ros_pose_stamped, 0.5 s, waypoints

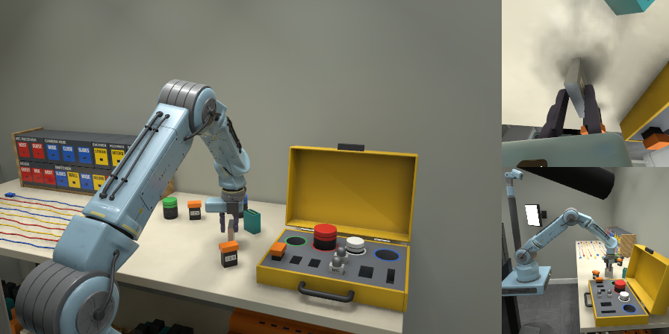R 642 -6 58, 0 1 -100, 36 -93 0, 25. Base. Camera -336 -465 544, 89 37 -27, 38 -93 -2
pose: {position: {x: 0.6421, y: -0.0063, z: 0.0585}, orientation: {x: -0.983, y: -0.185, z: -0.003, w: 0.003}}
gripper: {position: 0.0254}
base: {forward: 0.0000, left: 0.0000, turn_left: 0.000}

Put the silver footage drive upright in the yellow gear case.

pose: {position: {x: 0.6421, y: -0.0067, z: 0.0585}, orientation: {x: -0.983, y: -0.185, z: -0.003, w: 0.003}}
gripper: {position: 0.0004}
base: {forward: -0.0001, left: 0.0000, turn_left: -0.001}
